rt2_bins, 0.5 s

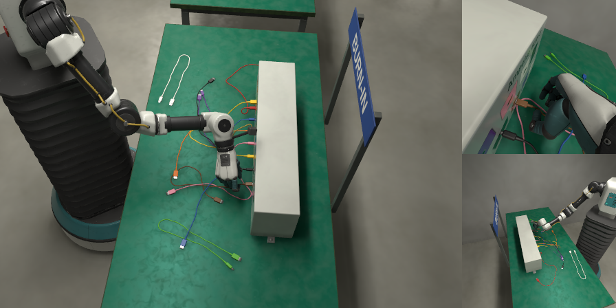R 400 -605 56, 28 -20 -94, -58 -82 0, 13, tips 17 27 107, 18 67 108, 7 44 74, -10 41 66, -22 39 59. Base. Camera -26 -1264 1344, 29 50 -82, 88 -47 3

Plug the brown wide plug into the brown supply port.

0 74 147 123 133 135 96 214 128 127 128 128 129 128 128 128 128 128 127 128 129 128 128 128 128 128
